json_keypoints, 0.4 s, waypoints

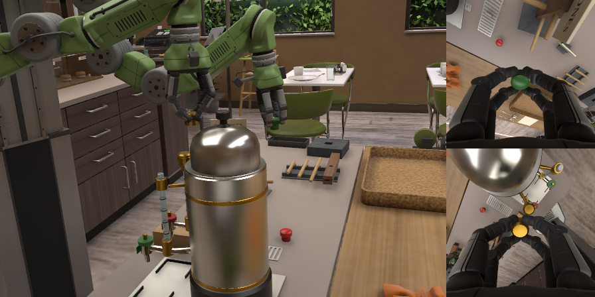R 499 103 1120, 0 0 -100, -54 -84 0, 4, tips 19 -10 146, 18 10 146, -18 8 145, -18 -8 145. L 501 407 1041, 9 11 -99, -77 64 0, 6, tips 19 10 145, 18 -12 145, -18 -11 146, -18 9 146. Base. Camera 1173 -560 1331, -63 71 -29, 76 65 -5
{"right": {"points": [498.5, 103.0, 1240.1, 505.2, 112.9, 1120.1, 492.1, 92.6, 1120.2], "thumb": [19.1, -10.4, 145.8], "index": [18.4, 9.7, 146.0], "middle": [-18.4, 7.5, 144.9], "ring": [-18.4, -7.5, 145.3]}, "left": {"points": [489.6, 393.2, 1159.9, 490.8, 415.0, 1041.2, 510.4, 398.6, 1041.1], "thumb": [18.7, 9.8, 145.2], "index": [18.4, -11.7, 145.1], "middle": [-18.4, -10.7, 145.6], "ring": [-18.4, 8.8, 145.8]}, "base": [0.0, 0.0, 0.000]}

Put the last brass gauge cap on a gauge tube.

{"right": {"points": [497.7, 104.5, 1240.6, 503.3, 112.3, 1120.6, 492.5, 95.5, 1120.6], "thumb": [18.4, -1.8, 142.0], "index": [18.4, -5.6, 139.1], "middle": [-18.4, -4.1, 139.8], "ring": [-18.4, 5.6, 139.4]}, "left": {"points": [489.1, 394.7, 1159.7, 492.4, 414.3, 1040.9, 507.8, 401.5, 1040.9], "thumb": [17.5, 0.8, 141.2], "index": [21.4, 2.3, 139.0], "middle": [-15.4, 1.4, 140.6], "ring": [-15.4, -5.2, 138.8]}, "base": [-0.7, -40.7, -0.041]}
